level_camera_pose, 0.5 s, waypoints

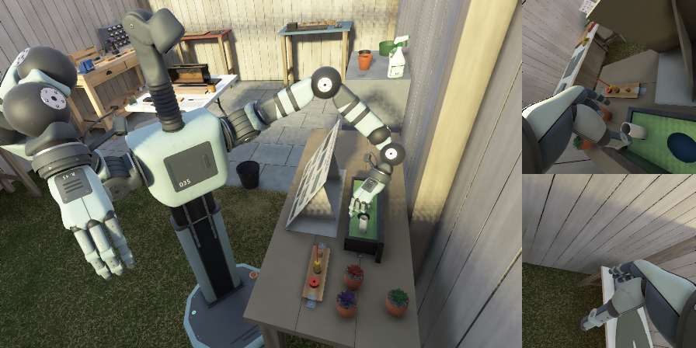R -243 297 271, 0 100 0, 54 0 -84, 81, tips 13 -10 103, 18 89 104, 3 90 105, -11 90 102. L 241 680 667, -1 100 1, 83 0 55, 43, tips 13 -1 104, 13 -78 105, 5 -37 62, -9 -33 55. Base. Camera 1693, -7 60 80, 99 12 0
R439574318500600500554500416081t500500500i500500500m500500500r500500500 L560670417499600501583500555043t500500500i500500500m500500500r500500500 B500500500

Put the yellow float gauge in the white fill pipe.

L537664400499600501587500549014t500480500i500521500m500500499
